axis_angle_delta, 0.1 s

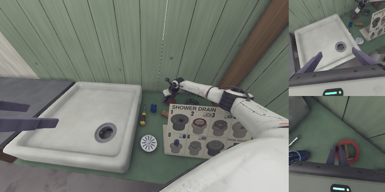R 623 -450 27, 37 0 -93, 0 -100 0, 13. L 427 177 397, 38 -42 -82, -74 -67 0, 128. Base. Head -25 42. Camera 146 -35 621, 68 -31 -67, -42 -91 0

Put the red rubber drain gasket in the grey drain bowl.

right position: 0.0 0.1 0.9; rotation: -0.52 0.81 -0.26 0.1; gripper: 0.9
left position: -0.4 0.6 0.2; rotation: -0.29 -0.64 0.71 0.7
base: 0.0 0.0 0.0
head: 0.2 -0.1
